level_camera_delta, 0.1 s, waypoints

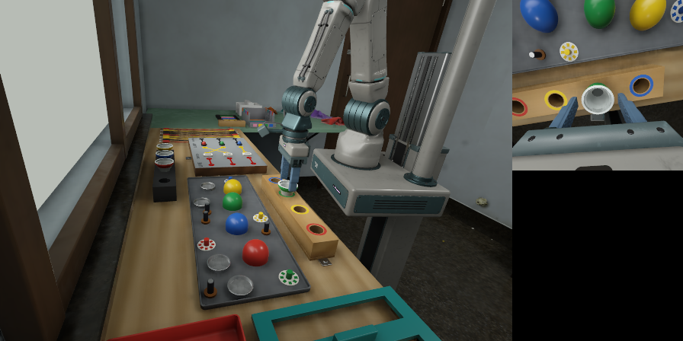R 118 317 700, 0 100 1, -20 -1 98, 70. Camera 408, 3 39 92, 100 -8 0

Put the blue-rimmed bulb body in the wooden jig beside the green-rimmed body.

R457469519500501500500
